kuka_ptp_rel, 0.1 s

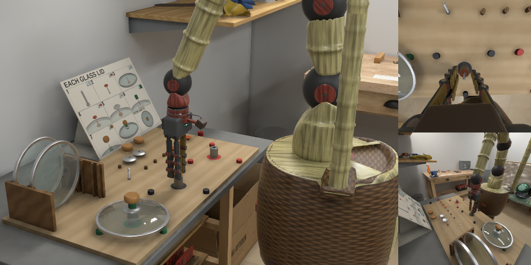R joints -1 6 41 110 1 23 10, 452 7 71, 0 0 -100, -17 -99 0, 35. Torso joints 259. Base. Camera -52 1391 772, 28 -89 -37, -95 -30 1

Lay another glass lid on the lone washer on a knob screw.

PTP_REL {A1 -0.21, A2 -0.80, A3 -0.74, A4 0.23, A5 -0.17, A6 1.34, A7 0.87}
GRIP(29.5)
